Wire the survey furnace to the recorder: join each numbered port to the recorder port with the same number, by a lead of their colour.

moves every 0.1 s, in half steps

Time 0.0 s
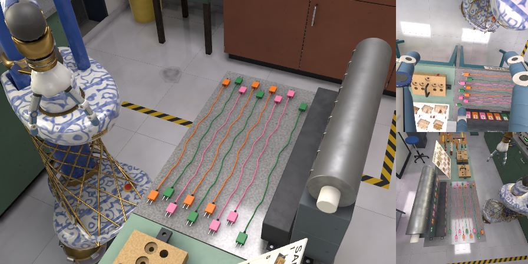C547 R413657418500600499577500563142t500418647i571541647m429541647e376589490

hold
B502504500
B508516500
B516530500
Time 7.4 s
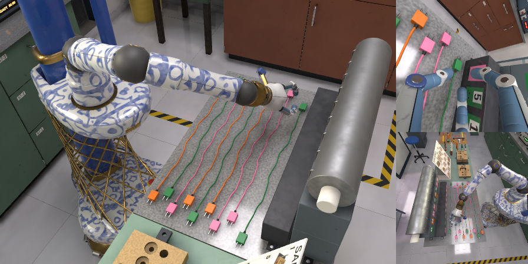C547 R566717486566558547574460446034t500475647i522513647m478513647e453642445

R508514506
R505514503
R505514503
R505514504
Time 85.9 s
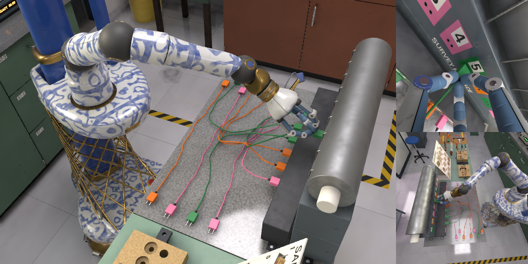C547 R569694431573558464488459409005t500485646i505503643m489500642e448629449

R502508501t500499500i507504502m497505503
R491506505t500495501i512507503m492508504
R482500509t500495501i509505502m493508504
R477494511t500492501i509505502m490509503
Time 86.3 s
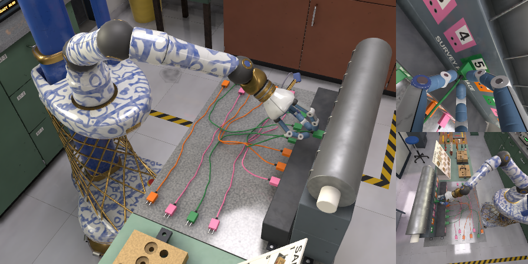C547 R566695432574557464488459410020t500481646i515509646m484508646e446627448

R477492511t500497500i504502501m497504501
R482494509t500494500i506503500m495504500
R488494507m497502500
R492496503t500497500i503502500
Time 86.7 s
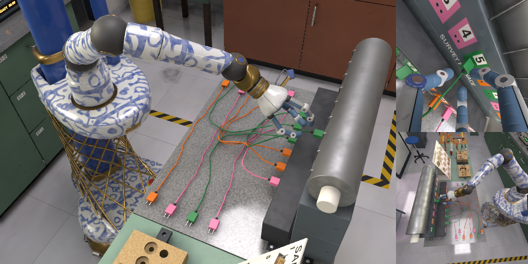C547 R563693434574557464487459410033t500475647i521512646m479512647e443624449

R497498501
hold
hold
R483486507500494500500
R468476520500486500500e460474496
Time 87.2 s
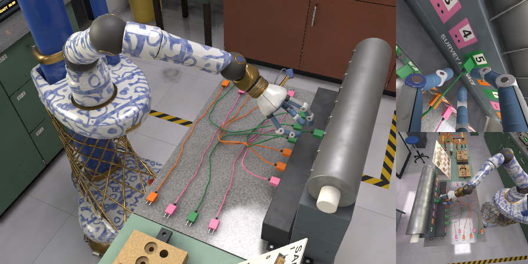C547 R562692434574557465489459409034t500475647i522512647m478513647e441623449

R467484542498474495500e453484482
R477502562499462488500e456510463
R488522581499454484500e463548438
R497534590500450482500e475584423
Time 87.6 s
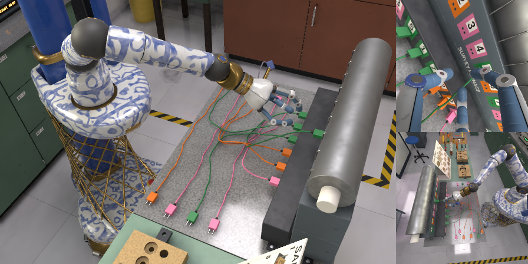C547 R557692447584551484508458410034t500475647i522512647m478513647e433624442

R504538593500446482500
R506538594499444484500
R507538596497444492500
R507542596496444498500
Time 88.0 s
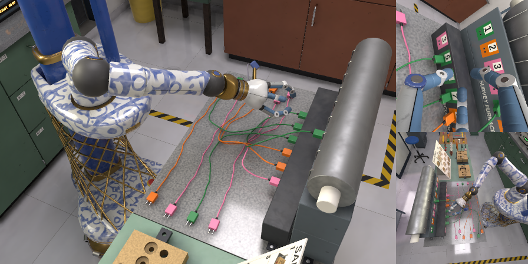C547 R558700468589543517537454419034t500475647i522512647m478513647e432641431

R507542596495446506500
R509538593494448513500
R510536591491448518500
R509538587491450518500
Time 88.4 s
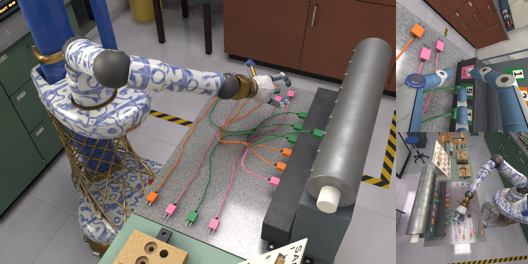C547 R560709489572551546568455442034t500475647i522512647m478513647e445639440

R512542572493458514500
R513548557495468511500
R514548540497478507500
R511542523498488504500
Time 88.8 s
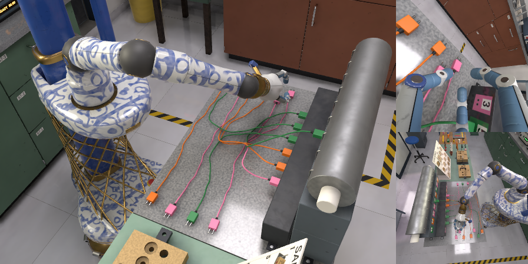C547 R562719502555559560584460463034t500475647i522512647m478513647e458642449

R506526510
hold
hold
hold
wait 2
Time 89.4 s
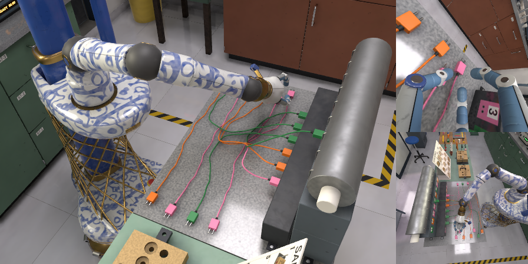C547 R563722503553559561585460465034t500475647i522512647m478513647e460645450

R501498498
hold
hold
R500498500
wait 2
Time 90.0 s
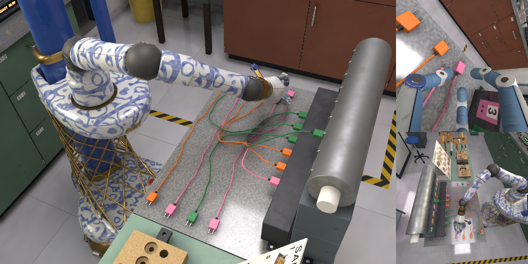C547 R563722503553559561584460465034t500475647i522512647m478513647e460645450

R505502504502506501500
R511504510505514504500t500499500i501501500m499500500
R518508518508524506500
R523510522509530509500t500499500i501501500m499501500
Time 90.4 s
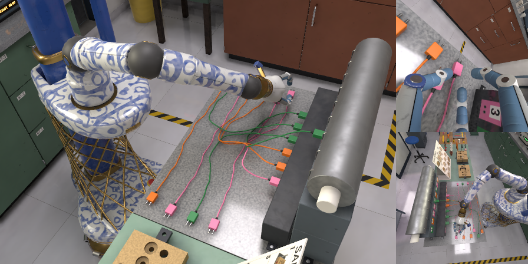C547 R566723505559558556581465453036t500474647i522513647m478513647e461645451

R524510525509532509500
R525510523509532509500
R520514518508526506500
R515520514506520505500
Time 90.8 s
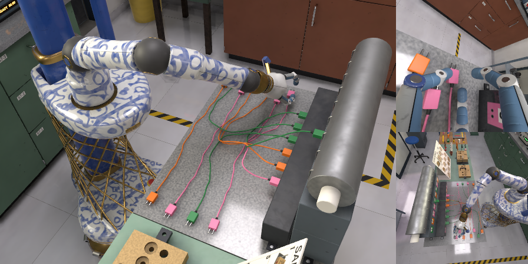C547 R571726509566559547571473435037t500474647i523514647m477514647e465645455

R509524509503512504500
R503524504
R497516501
R493504501
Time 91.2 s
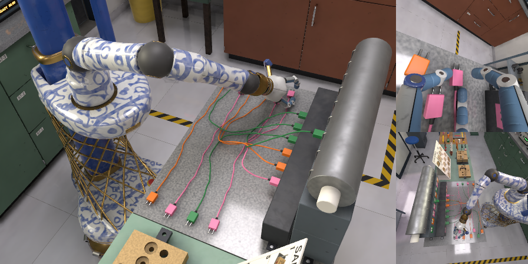C547 R571730510567559545569474432037t500474647i523514647m478514647e466648456

R486500506
R482500509m499499500
R482500509
R483496507
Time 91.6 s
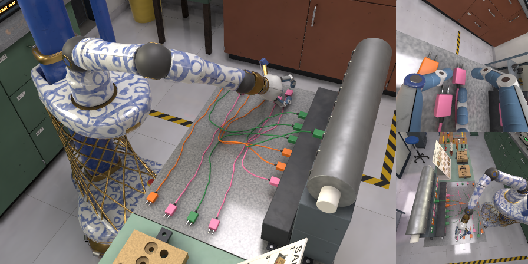C547 R568730512567559545569474432037t500474647i523514647m478514646e465648454

R488484503500498500500
R493472497499494497500
R489472486495484496500
R483478476491474491500t500501500i499499500m501500500
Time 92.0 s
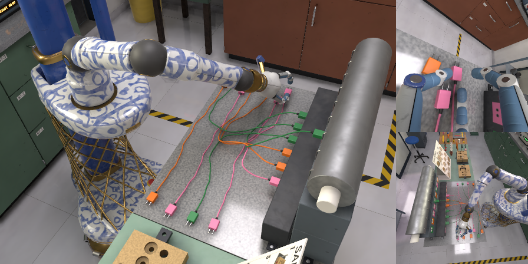C547 R565725510565559549573470439037t500474647i523513647m477513647e462645453

R479482470489470490500i500499500
R477486469489468490500i499499500
R480490473491472491500
R485492480492480494500
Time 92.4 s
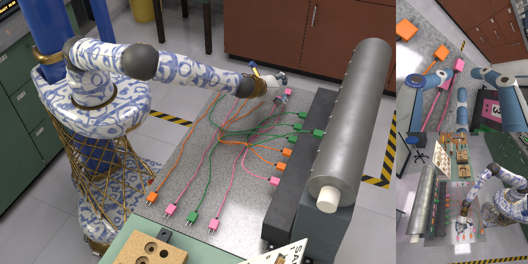C547 R561722504558558557582461457035t500474646i522512647m478513646e458644448

R492496489495488497500
hold
hold
hold
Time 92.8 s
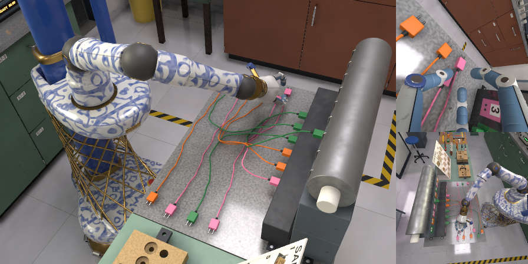C547 R560722504556559558583460461035t500474646i522512647m478513646e458644448

R513506511503494499500
R525514523504488497500
R536520531504482497500
R539522534504480497500
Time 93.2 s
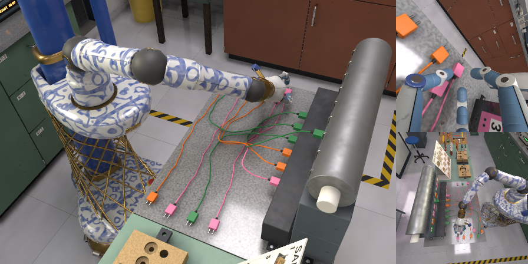C547 R566725509551557565586459469035t500474646i522512647m478513646e463650451

R532524531501482498500
R524524525501488498500
R515522516
R508522511
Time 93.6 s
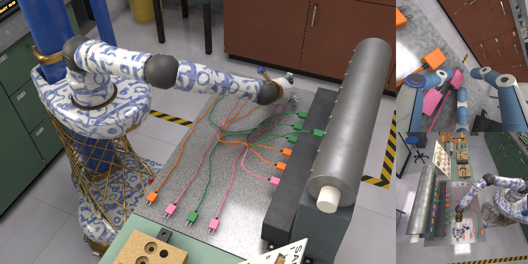C547 R570730513546556569588459475035t500474646i522512647m478513646e469658456

R505512504
hold
R502504501500500500500
Rt500501500i497499500m502498500
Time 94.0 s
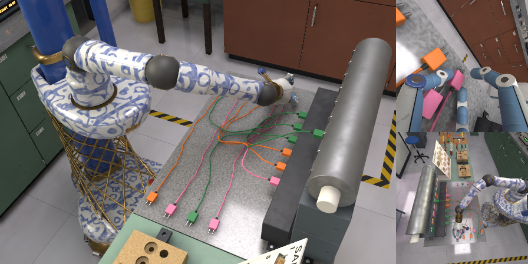C547 R570731514546556569588459475034t500476646i522512647m479513646e470660457

Rt500507500i493496500m506496500
R500502500t500510501i490494500m509494500
Rt500505499i492495497m507495497
Rt500508495i487493492m514490492
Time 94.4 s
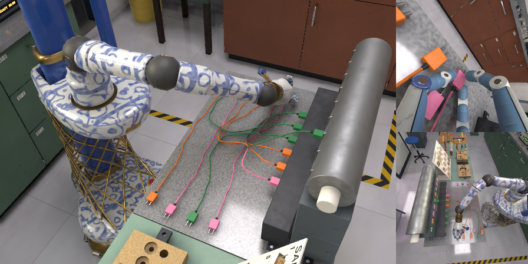C547 R570731514546556569588459475020t500481647i512507645m484512647e470660457

Rt500509494m513490491
Rt500505497i499499498m505493496
Ri504502502m502492498
Rm500492498
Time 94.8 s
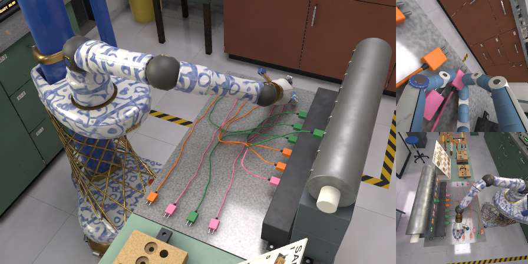C547 R570731514546556569588459475016t500480646i508505642m486512645e470660457

hold
hold
R495478497t500507498i498499500m506492497
R487456496500506500500
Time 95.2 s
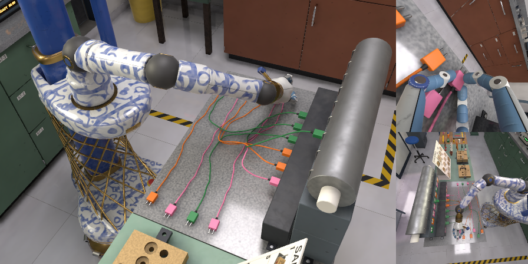C547 R570728513547556568587459474017t500480646i509505643m483511646e469658457

R458440500503522499500
R432438503504538500500
R420442491505546498500
R424452474506550496500
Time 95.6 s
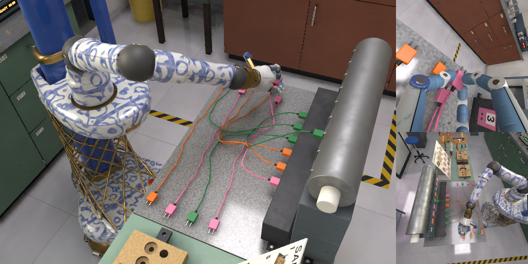C547 R557716512565553554576459450016t500480646i508505642m483511646e456643447

R432458456507552495500t500508496i499499499m508492496
R440460445508552493500t500510496i497498498m510490495
R452460437508552493500t500511495i495497497m512489494
R468462429508552493500t500513494i494497496m513487492e447514463
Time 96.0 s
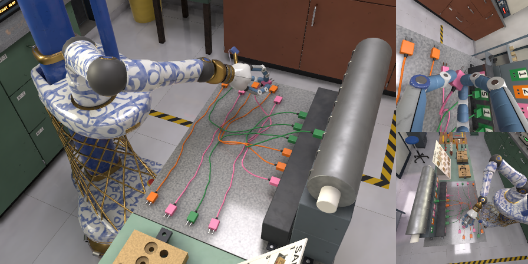C547 R546707499584547528549459423013t500481646i504502640m485511646e439643434

R486462418506554496500t500514493i494497496m515485490e463500480
R504462409507556499500t500516492i494497496m516484489
R525462401505554503500i496498498
R542462394504554506500i497498498m515483489e513458528
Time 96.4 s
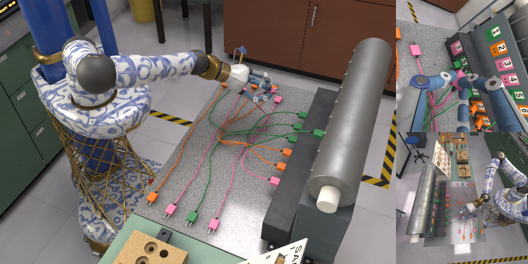C547 R547699478588547496516463408010t500482646i501501638m485512646e434639433

R555462391505552509500e526462534
R564464391505552509500e536468540
R567468397503548508500e547480540
R568474409504544506500e555496538
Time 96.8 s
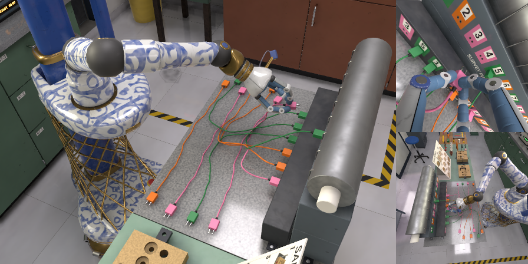C547 R560692455578553468484466407010t500482646i501501638m485512646e440633440

R566490432503534504500m515482488e558516532
R561506456501524503500e558528528
R550512475500514500500
R537508487499508497500m514482489
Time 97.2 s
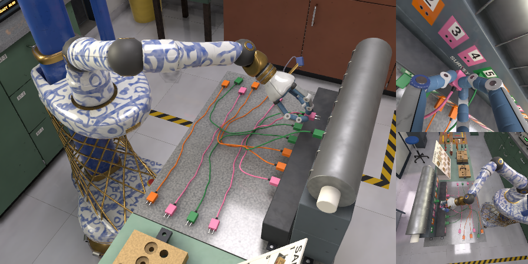C547 R570694446572555457471468410010t500482646i501501638m485511646e451637445

R521504493
Rt500510495i503502502m507485493
hold
Rt500511495m508484493
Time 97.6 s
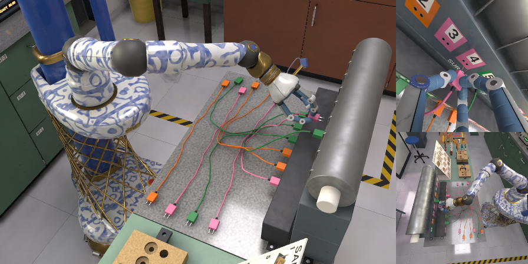C547 R572694445572554456470467411012t500481646i503502639m484510646e453639446

Rt500507497i506503504m504490497
Ri505503503
hold
R499500502i501501500m507491496
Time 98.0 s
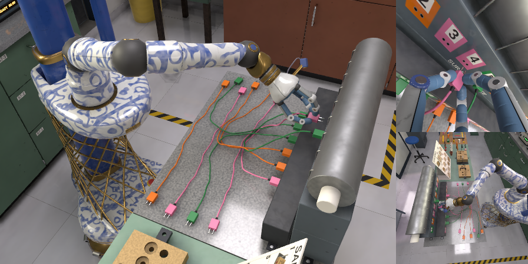C547 R572694445572554456470467410017t500481646i508505642m482510647e453639446

hold
hold
hold
R504498500495496506500
R507498499488492512500
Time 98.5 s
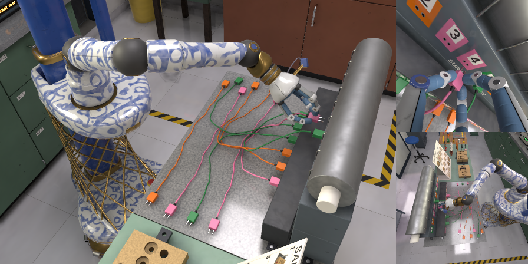C547 R573694445571555456472464411017t500481646i508505642m482510647e454639447

R509498500487490514500t500506497m508492495
R508498497488492512500
R513498495492496507500
R516500494496498503500
